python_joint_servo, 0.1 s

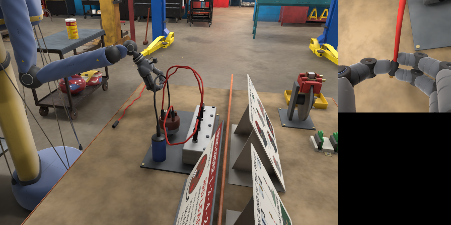R joints -5 8 22 111 -10 -73 131, 676 -550 110, 52 -28 -81, -69 -69 -20, 5, tips 0 -16 158, 15 12 160, -15 11 160. Torso joints 946. Base. Camera 171 -1796 686, 35 80 -48, 91 -41 -1
arm.servo_j([-0.088, 0.143, 0.376, 1.937, -0.181, -1.272, 2.292])
arm.gripper.move(0.005)
arm.move_thumb(0.000, -0.016, 0.158)
arm.move_index(0.015, 0.012, 0.160)
arm.move_middle(-0.015, 0.011, 0.160)
torso.move(0.946)
base.move(0.000, 0.000, 0.000)

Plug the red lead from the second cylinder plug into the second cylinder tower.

arm.servo_j([-0.207, 0.125, 0.363, 2.019, 0.045, -1.031, 2.183])
arm.gripper.move(0.000)
arm.move_thumb(0.000, -0.001, 0.149)
arm.move_index(0.015, -0.001, 0.152)
arm.move_middle(-0.015, -0.002, 0.152)
